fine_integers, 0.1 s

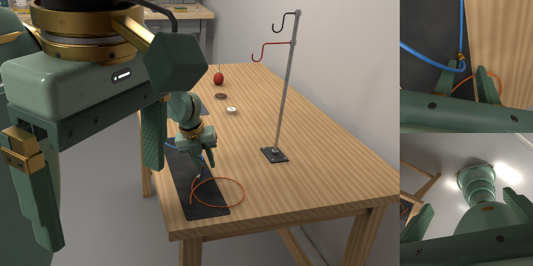R 344 52 444, 0 0 -100, 0 -100 0, 110. L 104 649 36, 21 26 -94, 86 41 30, 32. Base. Camera 528 -113 635, -44 75 -49, 85 52 4
34408,5216,44355,31410,7,-10,11000,10376,64935,3645,16058,25997,5158,3177,0,0,0

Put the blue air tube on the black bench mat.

34400,5200,44364,31416,8,-19,11000,10825,64419,4841,16813,26866,3172,5877,-2,-6,1
